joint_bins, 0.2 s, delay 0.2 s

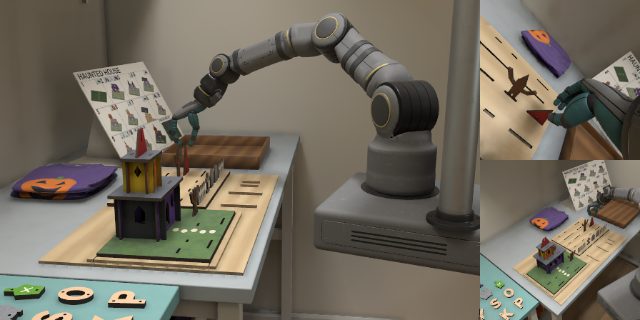R joints 44 56 40 65 -12 37 -36, 637 -149 98, 0 0 -100, 96 29 0, 16, tips 13 25 104, 17 54 105, 4 54 106. Torso joints 519. Base. Camera -150 1154 415, 42 -87 -23, -90 -43 -1

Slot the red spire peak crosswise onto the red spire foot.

128 131 127 130 128 123 127 51 128 128 128 128 128 128 128 128 128 128 128 128 128
